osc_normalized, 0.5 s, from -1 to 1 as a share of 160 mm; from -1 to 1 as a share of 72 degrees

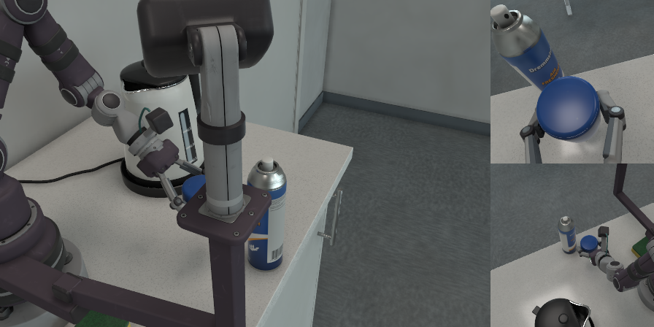R 179 -200 121, 0 -78 -62, -100 0 0, 55. Camera -233 -476 536, 73 37 -58, 44 -90 -1

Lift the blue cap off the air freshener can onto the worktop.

[0.003, -0.001, -0.459, 0.000, 0.000, 0.000, 0.02]
